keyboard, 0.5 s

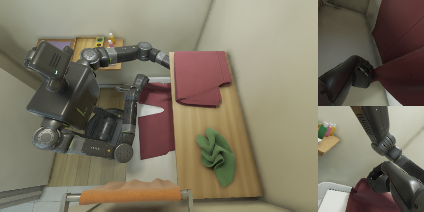R -96 876 554, 14 88 46, 25 -48 84, 0, tips 19 50 120, 22 59 126, 4 51 123, -13 51 122, -28 52 109. L 320 905 479, 57 79 22, -36 0 93, 0, tips 17 -47 121, 23 -62 126, 4 -61 125, -12 -55 122, -28 -57 109. Base. Camera 987, 2 92 39, 100 -3 0

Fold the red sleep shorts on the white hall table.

R> d3 r6 s55 k8 e2 j3 L> d1 r3 s26
